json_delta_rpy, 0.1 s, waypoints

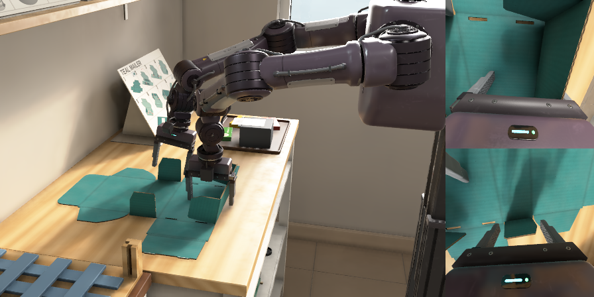R 657 -96 909, 17 7 -98, 99 2 17, 88. L 505 10 875, 0 -10 -99, -100 1 0, 107. Base. Camera 183 1295 1534, 21 -91 -36, -97 -23 2

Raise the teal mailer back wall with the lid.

{"right": {"position": {"x": -1.0, "y": -0.4, "z": -7.0}, "rotation": {"roll": 0.0, "pitch": -0.2, "yaw": 0.0}}, "left": {"position": {"x": -0.2, "y": 1.1, "z": -7.5}, "rotation": {"roll": -0.2, "pitch": 1.4, "yaw": -0.4}}, "base": {"forward": 0.1, "left": 0.0, "turn_left": 0.0}}
